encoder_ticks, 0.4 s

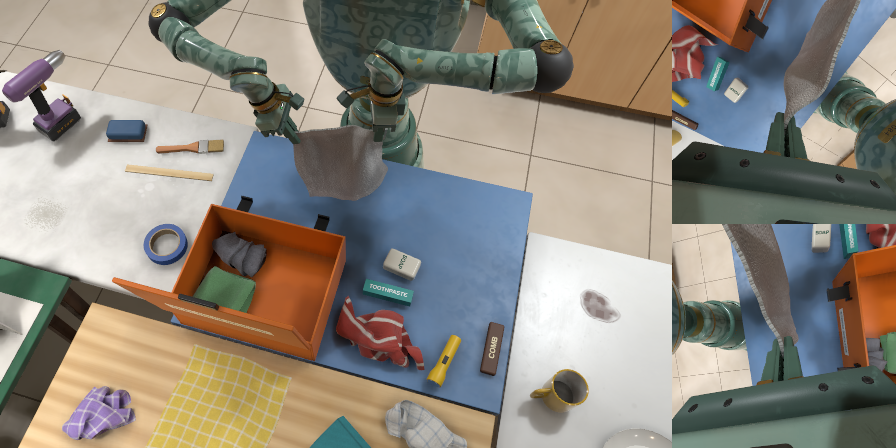R joints 67 49 -67 119 115 -95 2, 391 -128 253, -2 40 -92, 100 4 0, 3. L joints 105 28 -97 117 125 -98 47, 380 66 311, 7 -4 -100, -95 -30 -5, 3. Torso joints 409. Base. Camera 1169 197 1368, -46 -14 -88, -25 97 -2
2815,2605,1287,3407,3362,969,2068,3,3247,2362,948,3382,3465,931,2579,3,409,0,0,2048

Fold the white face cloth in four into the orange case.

2876,2603,1232,3435,3377,888,2175,0,3148,2373,983,3375,3404,940,2433,0,409,0,0,2048
